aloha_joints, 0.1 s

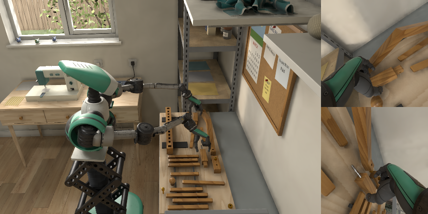R joints 81 -13 -89 35 28 -81 44, 647 -4 66, 0 -57 -82, 100 1 0, 36, tips 15 12 125, 15 82 126, 6 44 74, -10 40 66, -22 39 60. L joints 71 53 -66 57 90 -50 -7, 644 406 66, -2 -17 -98, -100 9 0, 36, tips 15 -12 125, 15 -82 126, 6 -44 74, -10 -40 66, -22 -39 60. Torso joints 279. Base. Camera 425 -1316 1185, -2 85 -52, 100 0 -3
[1.232, 0.933, -1.151, 0.990, 1.571, -0.867, -0.116, 0.38, 0.015, -0.012, 0.125, 0.015, -0.082, 0.126, 0.006, -0.044, 0.074, -0.010, -0.040, 0.066, -0.022, -0.039, 0.060, 1.408, -0.225, -1.547, 0.605, 0.495, -1.406, 0.773, 0.37, 0.015, 0.012, 0.125, 0.015, 0.082, 0.126, 0.006, 0.044, 0.074, -0.010, 0.040, 0.066, -0.022, 0.039, 0.060, 0.279, 0.000, 0.000, 0.000]

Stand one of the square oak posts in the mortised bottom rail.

[1.223, 0.929, -1.150, 0.986, 1.571, -0.859, -0.120, 0.36, 0.015, -0.014, 0.125, 0.015, -0.080, 0.126, 0.006, -0.043, 0.075, -0.010, -0.040, 0.065, -0.022, -0.039, 0.060, 1.408, -0.224, -1.548, 0.607, 0.495, -1.406, 0.774, 0.37, 0.015, 0.012, 0.125, 0.015, 0.082, 0.126, 0.006, 0.044, 0.074, -0.010, 0.040, 0.066, -0.021, 0.039, 0.060, 0.279, 0.000, 0.000, 0.000]
